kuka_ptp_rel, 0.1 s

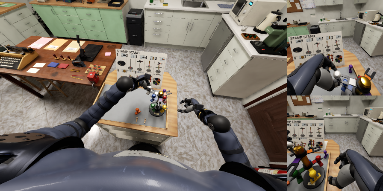R joints -18 32 -5 136 25 -58 57, 411 -180 185, 18 57 -80, 96 -29 1, 26, tips 15 19 124, 15 76 126, 6 44 74, -10 40 66, -21 40 59. L joints 22 22 -37 122 17 -77 67, 498 27 231, 9 -53 -84, -99 -13 -2, 13, tips 15 -26 124, 15 -63 125, 7 -45 64, -10 -42 57, -22 -41 52. Torso joints 878. Base. Head 8 57. Camera 119 10 716, 54 8 -84, 14 -99 0

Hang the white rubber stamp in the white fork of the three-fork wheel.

R: PTP_REL {A1 0.00, A2 -0.02, A3 -0.02, A4 0.04, A5 -0.05, A6 -0.03, A7 0.01}
L: PTP_REL {A1 -0.27, A2 -0.59, A3 -0.80, A4 0.41, A5 -1.17, A6 -0.17, A7 0.22}
L: GRIP(0.0)
